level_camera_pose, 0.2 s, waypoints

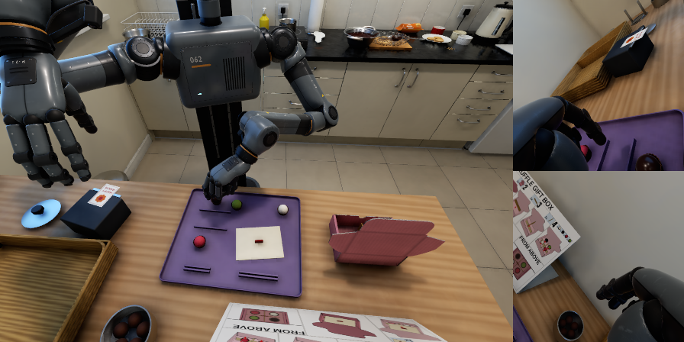R -279 242 280, 0 100 0, 27 0 -96, 96, tips 17 -13 122, 29 106 123, 6 107 125, -18 107 121. L -109 544 422, -15 98 -16, 81 21 54, 36, tips 17 -9 124, 27 -79 125, 6 -44 75, -13 -40 67. Camera 1481, 0 73 69, 100 1 0
R430560320500600500527500404096t500500500i500500500m500500500r500500500 L473636355485598484581521554036t500500500i500500500m500500500r500500500

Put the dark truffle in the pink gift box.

L471637356485597484581522555034t500497500i499500500r500500499
